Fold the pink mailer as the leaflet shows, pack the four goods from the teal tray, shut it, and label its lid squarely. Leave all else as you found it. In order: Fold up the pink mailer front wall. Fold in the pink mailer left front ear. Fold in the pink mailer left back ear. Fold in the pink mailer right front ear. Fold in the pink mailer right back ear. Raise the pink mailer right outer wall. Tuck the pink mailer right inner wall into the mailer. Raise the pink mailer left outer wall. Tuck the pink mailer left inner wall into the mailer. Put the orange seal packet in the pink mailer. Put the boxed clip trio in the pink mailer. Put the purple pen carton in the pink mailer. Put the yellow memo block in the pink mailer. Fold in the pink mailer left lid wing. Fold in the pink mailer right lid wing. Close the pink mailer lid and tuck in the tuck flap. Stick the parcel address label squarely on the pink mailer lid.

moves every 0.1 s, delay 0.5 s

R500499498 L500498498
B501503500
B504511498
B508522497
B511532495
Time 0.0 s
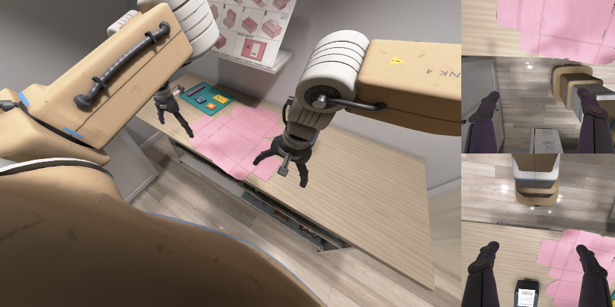C554 R537602305500600500413500549126t500426646i500574647e572519267 L447609358500600500587500451126t500575646i500426647e482518323 E530554

R498499501 B514542494
B517550493
L499499499 B520556492
B521560491
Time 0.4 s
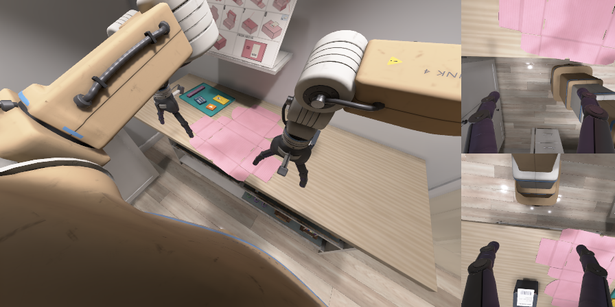C554 R536602306500600500413500549126t500426646i500574647e570519269 L446608359500600500587500451126t500575646i500426647e481518324 E530554

B522562491
B522563491
B521561492
B519557492
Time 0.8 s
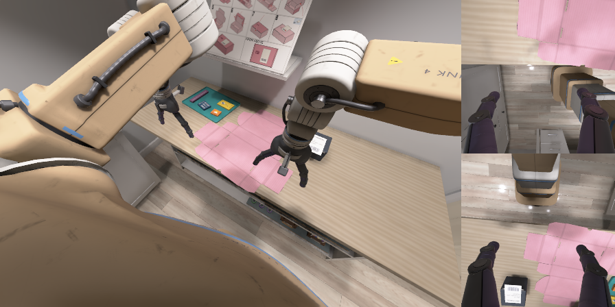C554 R537602305500600500413500549126t500426646i500574647e572519268 L447608358500600500587500451126t500575646i500426647e482518324 E530554

B517550493
B514540494
B511531496
B507520497
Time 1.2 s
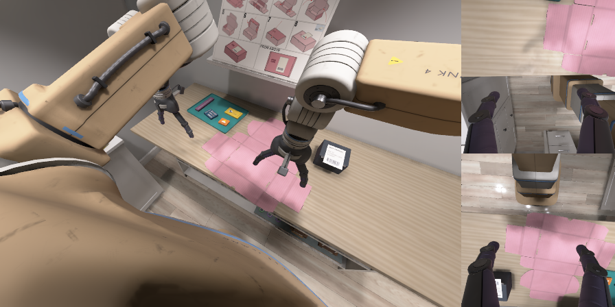C555 R537602305500600500413500549126t500426646i500574647e572519267 L447609358500600500587500451126t500575646i500426647e482518323 E530554

B503509499
hold
hold
hold
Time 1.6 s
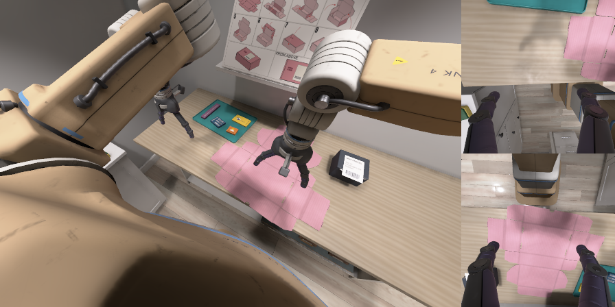C555 R537602304500600500413500549126t500426646i500574647e574519265 L448609357500600500587500451126t500575646i500426647e484517320 E530554

hold
hold
hold
hold
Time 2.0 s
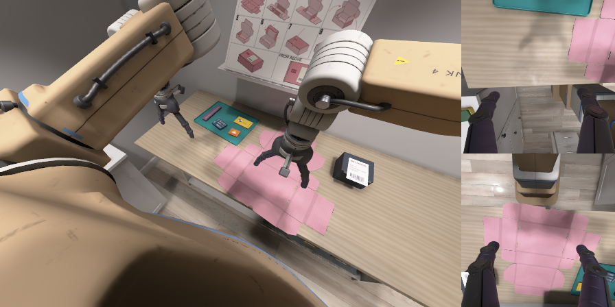C554 R537602305500600500413500549126t500426646i500574647e573519267 L447608358500600500587500451126t500575646i500426647e482518323 E530554

E499500
E486501
E459503
E427505
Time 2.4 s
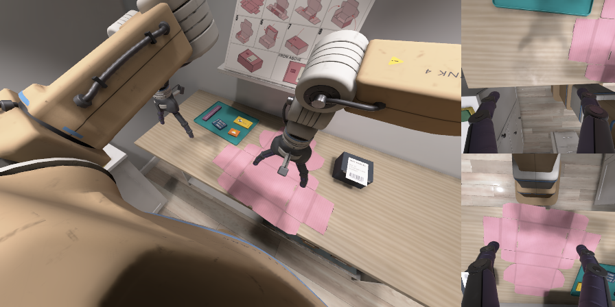C554 R537602305500600500413500549126t500426646i500574647e572519267 L447609358500600500587500451126t500575646i500426647e482518323 E530554

E406507
E403507
E422506
hold
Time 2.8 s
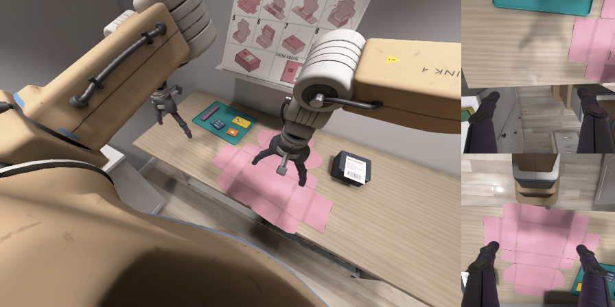C555 R530602308500600500409500541126t500426646i500574647e568519274 L435608352500600500591500459126t500575646i500426647e473518321 E524554

hold
hold
hold
hold
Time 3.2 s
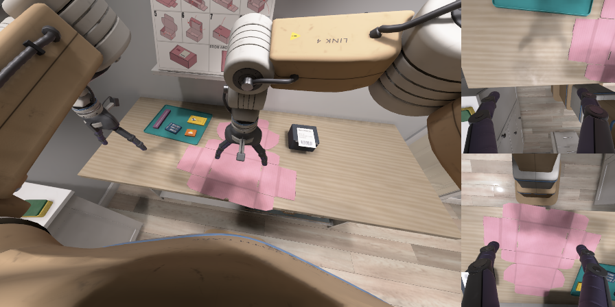C556 R502602313500600500400500507126t500426646i500574647e550518294 L398608323500600500600500493126t500575646i500426647e444517306 E504556

hold
hold
R501499499
R498501499500501503500
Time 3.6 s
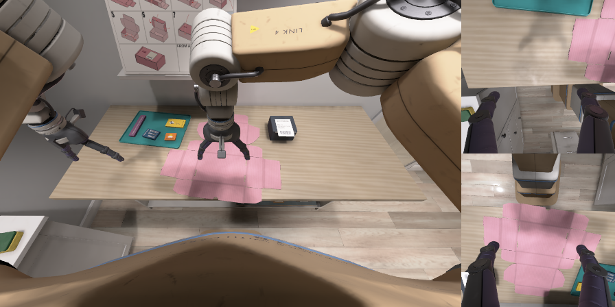C557 R495602313500600500400500500126t500426646i500574647e545518298 L391608315500600500600500500126t500575646i500426647e439517302 E500556

R491506500499503507500
R484511502499506513500
R478514505498511519500
R473515509497517524500
R471513516497524528500e534547513
R474510524496532531500e542555508
R486508534494539532500e548560501
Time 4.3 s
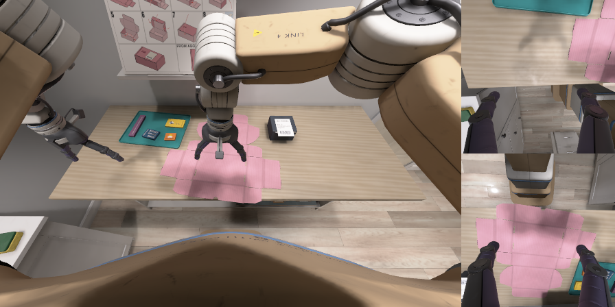C557 R491604314490600499401490504126t500426646i500574647e548522300 L391608315500600500600500500126t500575646i500426647e439517302 E500556

R504509545493547532500e553564492
R527512554491553529500e554564482
R552518555490556526500e553559473
R574526550490558521500e551553465
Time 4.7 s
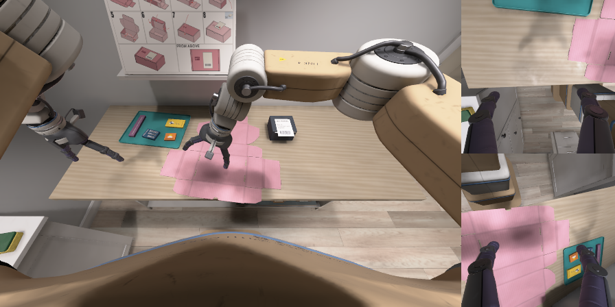C557 R478610321454589504418456537126t500426646i500574647e562540305 L391608315500600500600500500126t500575646i500426647e439517302 E500556

R592532541490558517500e548546460
R601534527491554513500e543536458
R603533514492550509500
R595529502494543506500
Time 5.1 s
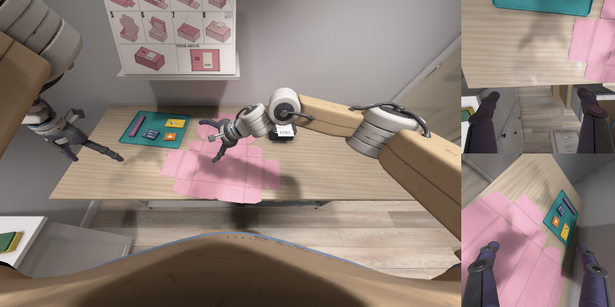C557 R490617347438566543499445583126t500426646i500574647e584565298 L391608315500600500600500500126t500575646i500426647e438517302 E500556

R578523494496534503500
R558516491497526502500
R537509493498517501500
R515503496
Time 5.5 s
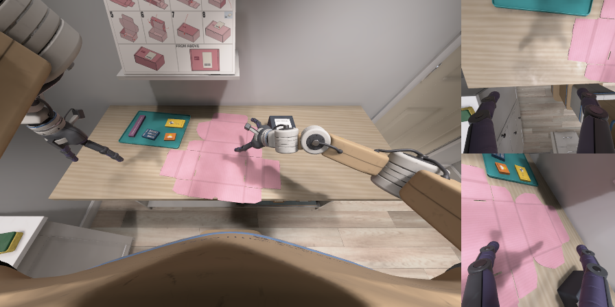C557 R527630358467565568562460568126t500426646i500574647e602581281 L391608315500600500600500500126t500575646i500426647e438517302 E500556

hold
R500498499
hold
Rt500503500i500497500 L498499498499500501500t500497500i500504500
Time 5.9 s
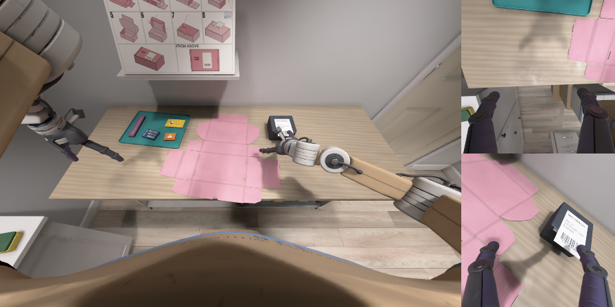C557 R555638356493568573585466540126t500426646i500574647e610585271 L391608315500600500600500500126t500575646i500426647e438517302 E500556

Rt500512500i500488500 L480500498492495512500t500488500i500512500
Rt500512500 L458500500484489525500t500488500i500512500
Rt500510500i500489500 L447495507484485534500t500490500i500511500
Rt500507500i500489500 L445489514489484539500t500493500i500511500
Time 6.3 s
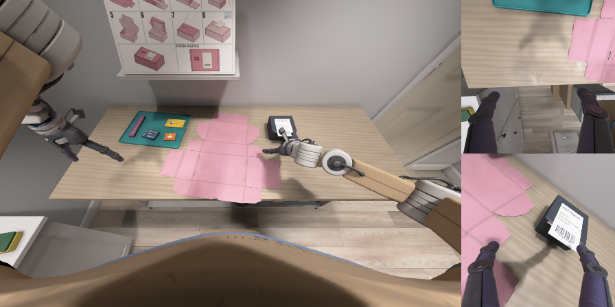C557 R555638356493568573585466540126t500426646i500574647e611585271 L391608315500600500600500500126t500574646i500426647e438517302 E500556

Rt500505500i500489500 L449483520495484541500t500495500i500511500
Rt500505500i500489500 L453480524500485542500t500495500i500510500
Rt500506500i500496500 L458480526506487543500t500494500i500504500
Rt500507500i500496500 L463481526510489544500t500493500i500503500
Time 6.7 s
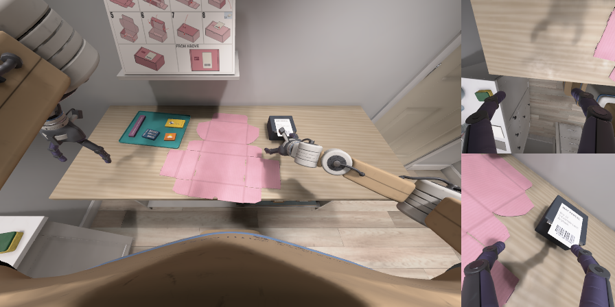C557 R555638356493568573585466540105t500439646i500560647e611585271 L372607316466591477592537513104t500561646i500440647e441525303 E500556

Rt500498500i500497500 L471485522512493543500t500502500i500504500
Rt500504500i500485499 L475488517514496542500t500495500i500516499
Rt500502500i500499500 L479492511516501541500t500498500i500501500
Rt500505500 L482495506517505541500t500495500
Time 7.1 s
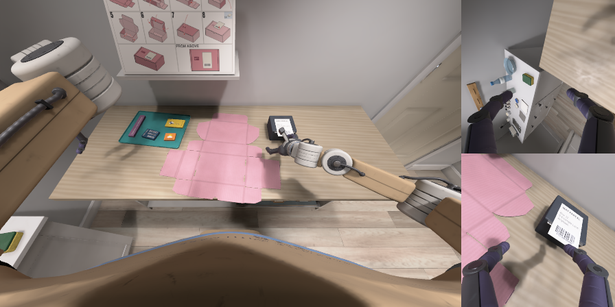C557 R555638356493568573585466540087t500446647i500550647e611585271 L352598326426558466550581531087t500554646i500450647e440538304 E500556

L486499500515512540500
L489501496513519539500
L495501494509525535500
R500499499 L499502493506529533500
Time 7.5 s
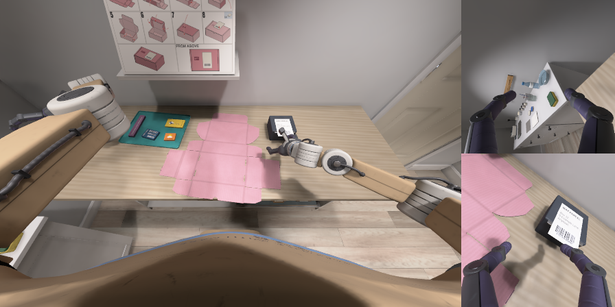C557 R555638356493568573585466540076t500450647i500543647e611585271 L341593334406513470496586550076t500550647i500457647e435557302 E500556

L504502494502533529500
L506502495497537526500
L510501495494539523500
L512501496491540519500
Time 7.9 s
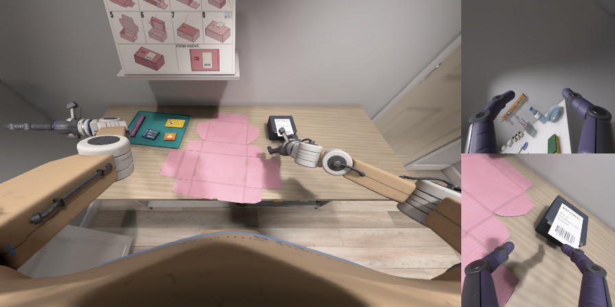C557 R555638356493568573585466540079t500451647i500547647e611585271 L337592334405470491472568567080t500549647i500453647e431581290 E500556

L514501497488541516500
L514501498486542514500e443500452
L514500498483541512500
L512498498481539509500
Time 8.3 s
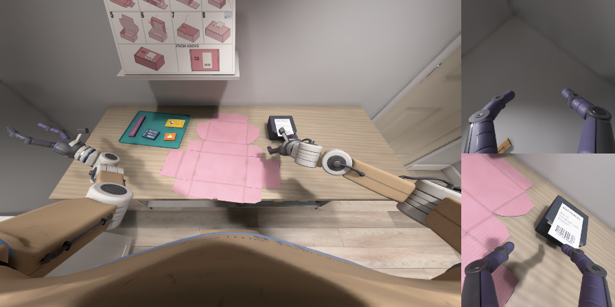C557 R555638356493568573585466540079t500451647i500547647e611585271 L341593334434437540489561578080t500549647i500452647e422600267 E500556

L512496497477538507500
L510494497474537505500
L509492497471534502500
L506491497468530500500
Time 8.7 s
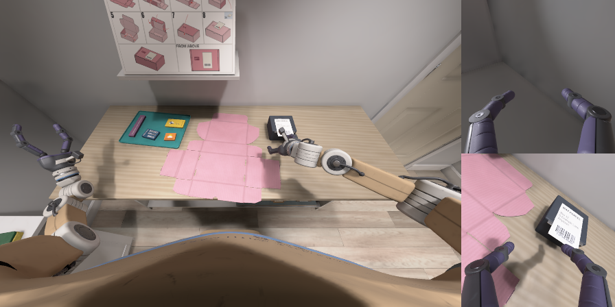C557 R555638356493568573585466540079t500451647i500547647e611585271 L347594334475440576516575565080t500549647i500452647e402602247 E500556

L505492497466525499500
L503492497464520498500
L503495498464513497500
L504499500466506497500
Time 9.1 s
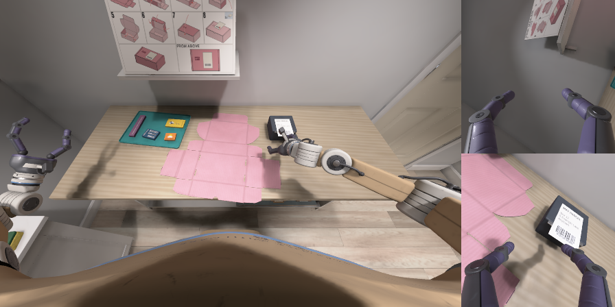C557 R555638356493568573585466540079t500451647i500547647e611585272 L353593334528476593536592512080t500549647i500452647e378586238 E500556

L508505505468502497500
L514511512470498497500
L521516522472494498500
L530521531477492499500e507504522
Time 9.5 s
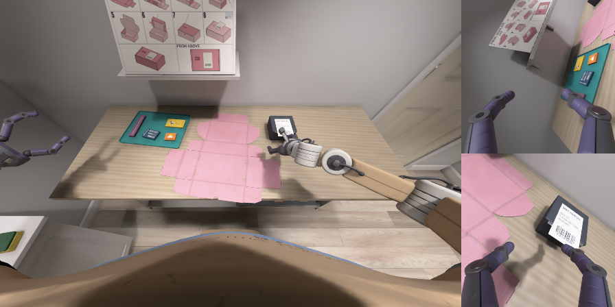C557 R556638356493568573585466540079t500451647i500547647e611585271 L354593334550515585537585463080t500549647i500452647e364561243 E500556

L539523537482491500500e511514523
L544523539488491501500e514521522
L547522537493491501500
L548521533496492501500
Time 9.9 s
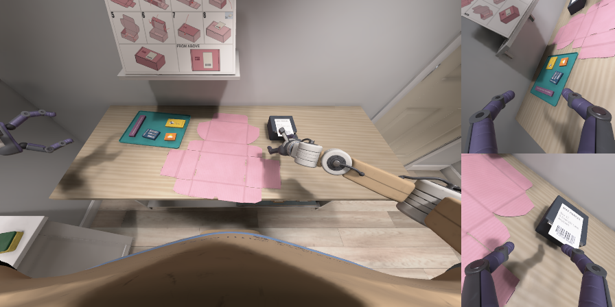C557 R556638356493568573585466540079t500451647i500547647e611585272 L359598340550548572543559431080t500549647i500452647e363552250 E500556

L551522529497492500500
L552522526498493500500
L553522521499493499500
L556524516499492499500
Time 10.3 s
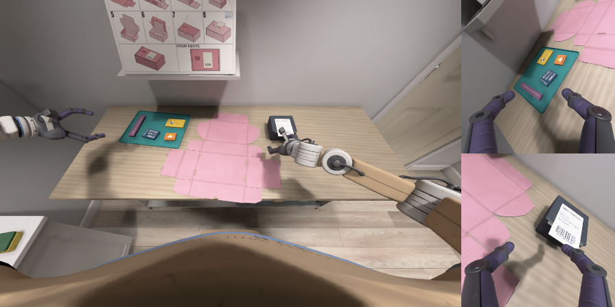C557 R555638356493568573585466540079t500451647i500547647e611585271 L376609356541562567552544427080t500549647i500452647e368560258 E500556

L560526512499491499500
L561528506498491499500
L557527500497491498500
L552527494496491498500e528522504
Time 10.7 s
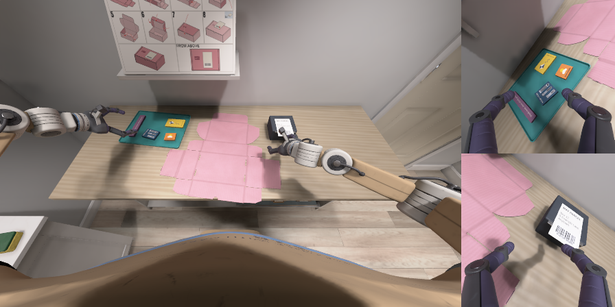C557 R555638356493568573585466540079t500451647i500547647e611585271 L400621369534564569561541432080t500548647i500452647e376571265 E500556

L539521492497493499500
L519509495
hold
L500499498500500500500
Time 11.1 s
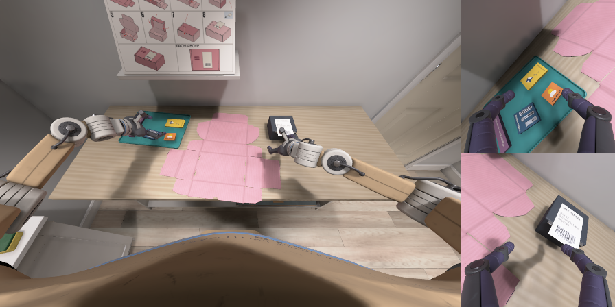C557 R555638356493568573585466540079t500451647i500547647e611585271 L425633372526567570570536439080t500548647i500452647e389583268 E500556

hold
L500498499
hold
hold
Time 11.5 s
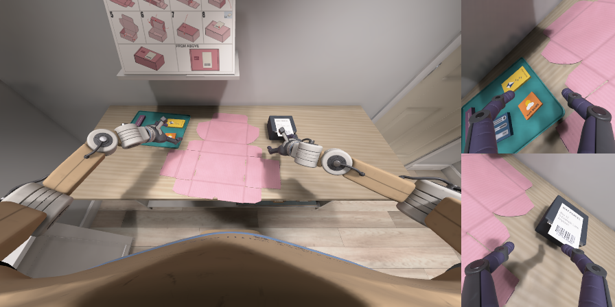C557 R555638356493568573585466540079t500451647i500547647e611585271 L432637371523568570573535441080t500548647i500452647e394588269 E500556

R500497498 L500497498
hold
L500497499
L500498499
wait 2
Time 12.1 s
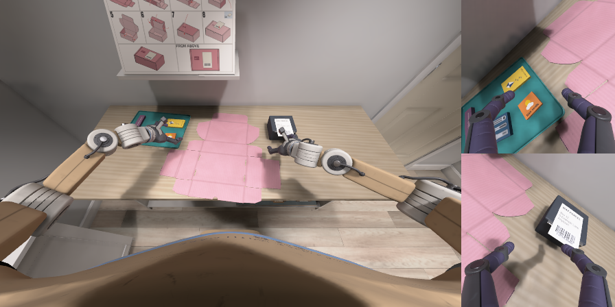C557 R555638356493568573585466540079t500451647i500547647e611585271 L432637370523568569573535441080t500548647i500452647e394588268 E500556

R500506498 L500507499
R500515498 L501518499499500499500
R499520499501501500500 L502523499
R500520499501501499500 L502521499
R500517498 L501517498
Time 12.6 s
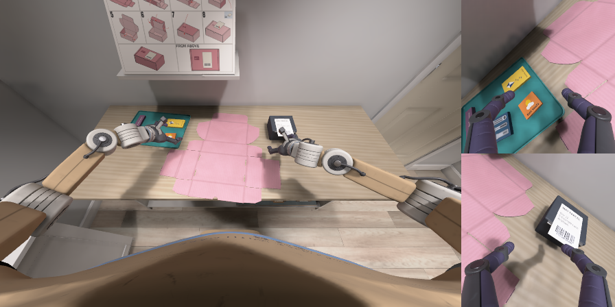C557 R555638356493568573585466540079t500451647i500547647e611584271 L432637370523568569573535441080t500548647i500452647e394588268 E500556

R500512498 L501512498
R500508499 L501508498
R500505499 L500505499
R500502499 L500502499
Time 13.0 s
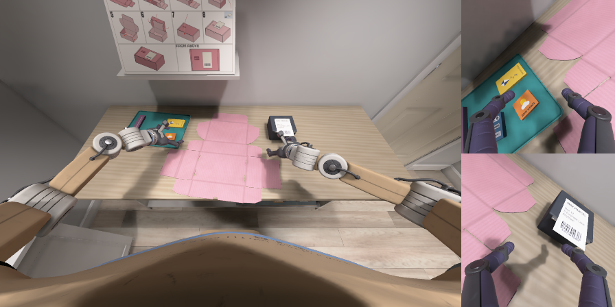C557 R555645356494568573585465539079t500451647i500547647e609587271 L432645370524569569573534441080t500548647i500452647e397590269 E500556

hold
R500499499
Lt500501500
L500500498t500501499
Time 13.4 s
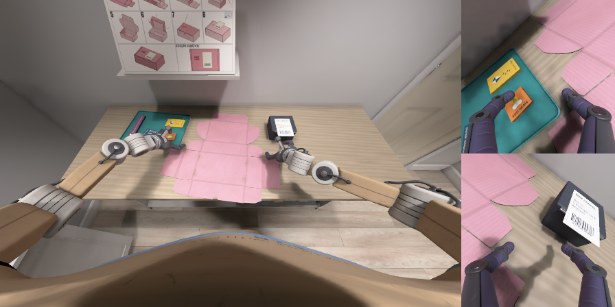C557 R555650356494568573585465539079t500451647i500547647e607588270 L432650370524569569573534441080t500548647i500452647e399591269 E500556

R499499495t500500499 L503500493
R497499489e502499500 L508500485
R496499485 L509499479
R498498483500499500500 L508499476500499500500t500503500
R500499481500498500500 L506499470500498500500
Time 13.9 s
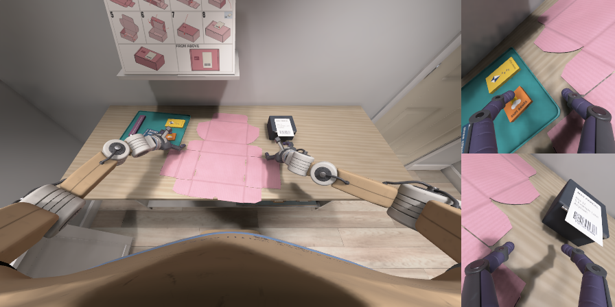C557 R555650356494568573585465539079t500451647i500547647e607588270 L433651370524568569573533441078t500547646i500452647e399591269 E500556

R501499480500497500500 L506499463500497501500t500504500e488505472
R504499477500497500500 L505499459500496501500
R505499474500496500500t500499501 L505499457500496500500
R506499473500496500500 L506500455500496500500
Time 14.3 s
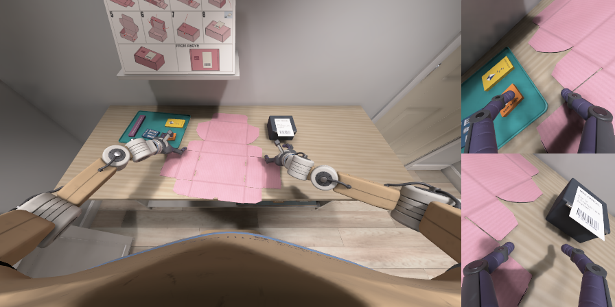C557 R554650349493568573585465540079t500452646i500547647e609588269 L436651362523568569574533442078t500547646i500452647e397593262 E500556

R506500474500496500500t500498501 L506500457500496500500
R506500475500496500500t500498500e513493490 L505500460500497500500
R505500477500496500500t500497500 L504500467500497501500t500503501
R503500485 L503500478
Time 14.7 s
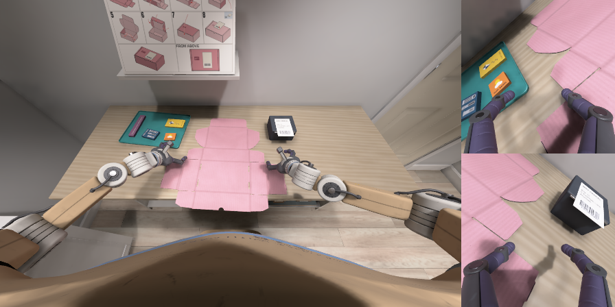C557 R555650340490568573583465544078t500453646i500547647e614587264 L438651345519569570577534446079t500548646i500452647e392596249 E500556

R501500494
Lt500504500
Rt500497499
R500499499 L500500499
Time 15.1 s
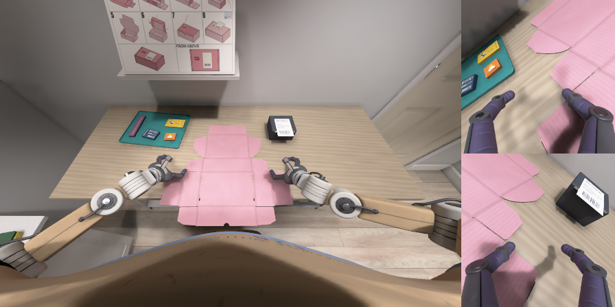C557 R557651331486568572580466549078t500452646i500547647e620584259 L440651332516568571580533450080t500549646i500452647e390596237 E500556

R496492497500499500500 L496493507502506501500e490492509
R489482493500498501500 L492485518504513502500e481483519
R476484487499496504500t500499500 L497480529505522503500t500501500e482481530
R464494480498494507500t500501501 L507481533505528505500t500498500e491484538
R458500476497492509500 L512485531508530507500t500497500e498487537
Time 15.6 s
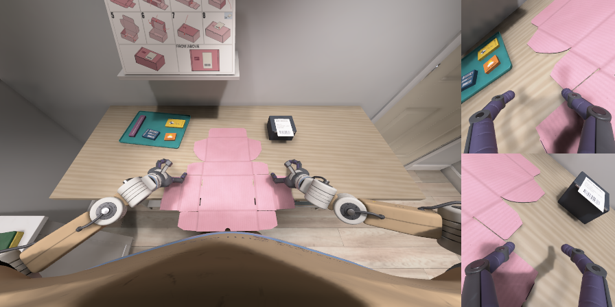C556 R558651330485568572580466549079t500452646i500547647e621584259 L440651330516569571580533450079t500548646i500452647e389596236 E500556

R458501475498492509500t500502500 L513490525511528509500
R458502474498492509500 L512493517516526511500
R456502474497492509500 L511495511520524512500
R456502475497492509500e484512502 L510497507521523513500
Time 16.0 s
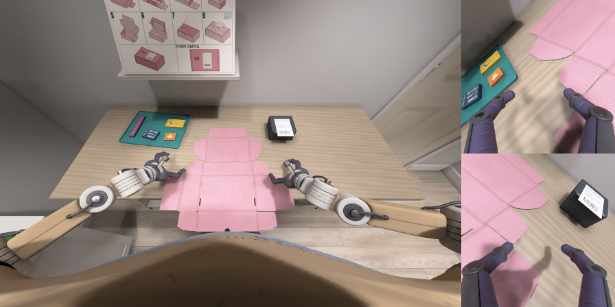C557 R548646324477568569579471554081t500450646i500547647e620585259 L440644341533565568561541432082t500551646i500452647e383590247 E500556

R457502475498492509500e483512503 L510499505521522513500
R458503475498492509500 L510502504522522512500
R459503475497492509500 L510503503522522512500
R469506482498494507500 L509504502521522513500
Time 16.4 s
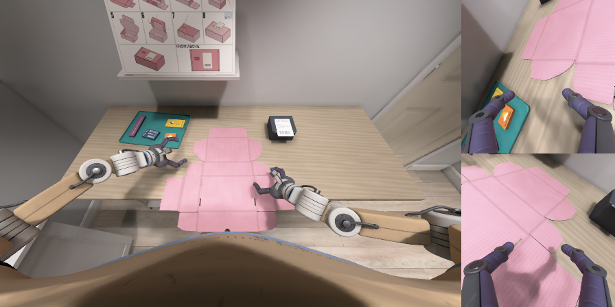C557 R529647313461567563575484564079t500452646i500547647e614591257 L446642349549557566524564427080t500549646i500452647e384587255 E500556

R482510489499496504500 L508505501521521513500
R493513494499498502500 L505503500514515509500
R498514497
R500510498505500500500 L501499499501501501500
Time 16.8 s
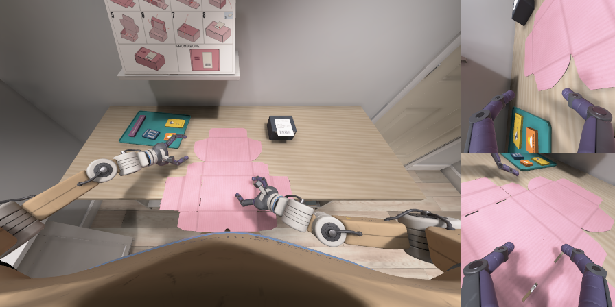C557 R512648304447564556569494572079t500452646i500547647e606596257 L450642351560548565492583445080t500549646i500452647e386587259 E500556

R501503497511500500500e494506492
R502501496513500500500
R502501497514500499500
R502501497510500499500
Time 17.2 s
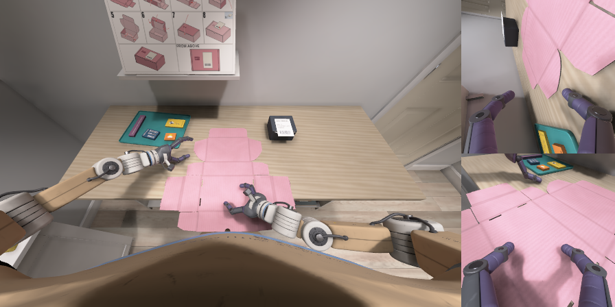C557 R505654300441562552566500575079t500452646i500547647e603599256 L453644352569543559468591472080t500549646i500452647e388586263 E500556

L502498500
Rt500499501i500501500 L514497504
L528497510
Ri500501499 L536497513500500500500
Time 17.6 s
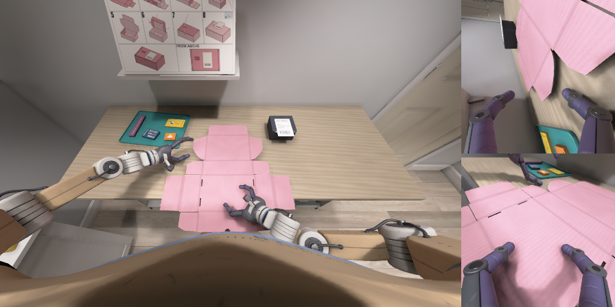C557 R505655299440553560566489575079t500452646i500548647e600601251 L453644352569542559468591472080t500549646i500452647e388586263 E500556

Rt500498500 L538496512
R501501501496500499500 L530492503506508505500
R501500501490500499500 L518487493515517511500
R501501502487501499500t500498500 L510483486520522513500
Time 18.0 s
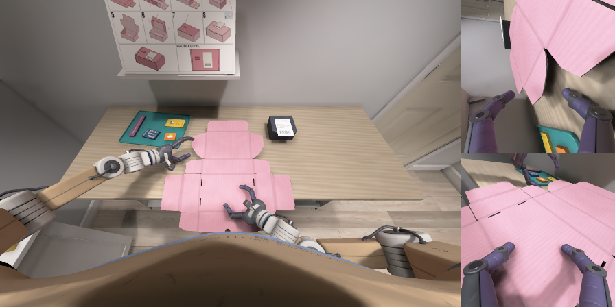C556 R505654299440549563566485574079t500452646i500548647e600602250 L457643354569542559468591472080t500549646i500452647e391587266 E500556

R501502502487500499500 L508481482520523513500
R502502501490500499500t500501500 L505478478520523513500
Ri500499502 L502475476521523512500t500498500
L500475472522523511500e479477502
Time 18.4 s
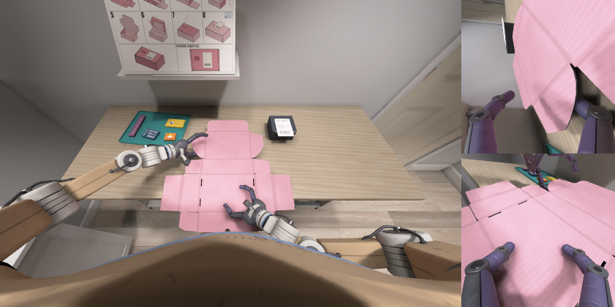C557 R505654299440552561566488575080t500452646i500548646e600601252 L470641357571542556461590481080t500549646i500452647e396587272 E500556

Ri500499502 L499478469522523510500
L498481467522523509500t500496500
L497485465522523508500
L498490476515516505500
